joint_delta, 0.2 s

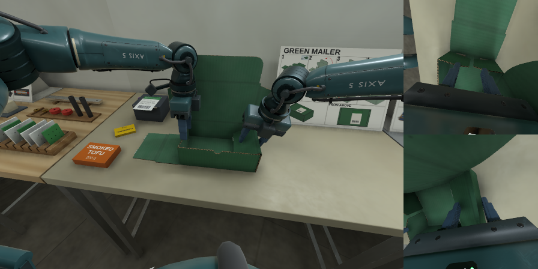R joints 121 27 -123 99 -73 53 -116, 510 -82 60, 25 19 -95, 1 -98 -19, 49. L joints 115 25 -114 85 -64 82 -38, 500 122 83, -4 0 -100, 100 0 -4, 49. Torso joints 341. Base. Head 9 38. Camera 113 13 382, 78 12 -62, 15 -99 0

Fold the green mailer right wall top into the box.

R523456459529400494597489 L491499495501499496499501 T499 B500500500
